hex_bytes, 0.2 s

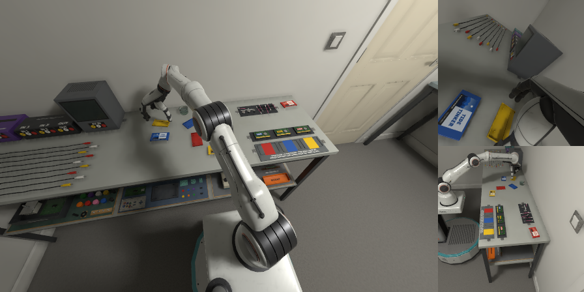R -362 589 687, -1 100 0, -99 -1 11, 116, tips 21 -2 177, 33 135 178, 8 136 178, -14 57 94, -30 56 84. Base. Camera 636, 0 78 63, 100 0 0

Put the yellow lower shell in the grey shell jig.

800800800800800800269800800800800800800800800800800800800800800800800800800
